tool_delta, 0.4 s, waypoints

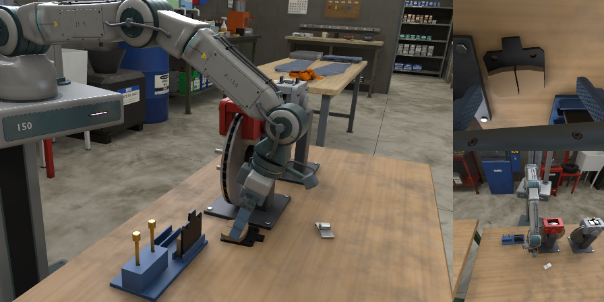R 54 397 741, -30 95 9, -28 0 -96, 110. Base. Camera 1195, 2 32 95, 100 -5 0

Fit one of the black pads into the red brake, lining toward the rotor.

R500501527500500500500 B500500500
